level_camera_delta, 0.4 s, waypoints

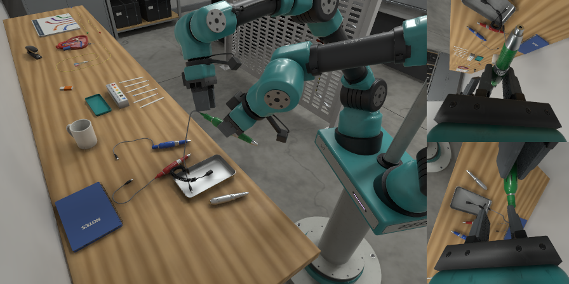R -27 440 630, 14 87 -48, -31 -42 -85, 35. L 32 455 558, -52 79 32, -53 -1 -85, 23. Camera 783, -1 67 74, 100 1 0

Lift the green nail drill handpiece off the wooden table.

R499481488496513491501 L500501500500500499478
